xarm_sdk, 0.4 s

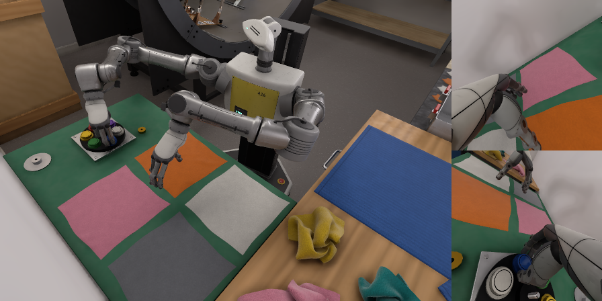R 593 -374 869, 0 0 -100, 67 74 0, 33, tips 14 24 134, 27 73 136, 7 75 135, -11 47 60. L 624 -72 905, 0 0 -100, -100 0 0, 104, tips 9 10 133, 25 -112 135, 7 -113 135, -11 -113 131. Base. Camera 1041 351 1593, -62 -32 -71, -50 86 6
right.set_servo_cartesian([593.2, -373.8, 868.9, -180.0, 0.0, 138.0])
right.set_gripper_position(273)
right.move_thumb(14.2, 24.3, 134.2)
right.move_index(26.5, 73.1, 135.9)
right.move_middle(7.2, 74.5, 135.3)
right.move_ring(-10.8, 46.9, 60.1)
left.set_servo_cartesian([623.5, -71.8, 905.1, 179.9, 0.1, -90.0])
left.set_gripper_position(850)
left.move_thumb(8.8, 9.9, 133.1)
left.move_index(24.9, -112.5, 134.9)
left.move_middle(6.5, -112.6, 135.3)
left.move_ring(-11.4, -113.2, 131.3)
base.move(0.0, 0.0, 0.0)

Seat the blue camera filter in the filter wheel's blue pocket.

right.set_servo_cartesian([593.2, -373.8, 869.0, -179.9, 0.0, 137.9])
right.set_gripper_position(372)
right.move_thumb(13.2, 18.2, 134.1)
right.move_index(25.6, 81.7, 135.9)
right.move_middle(7.2, 81.2, 135.4)
right.move_ring(-10.8, 44.9, 65.1)
left.set_servo_cartesian([623.7, -71.9, 905.0, 179.9, 0.0, -90.0])
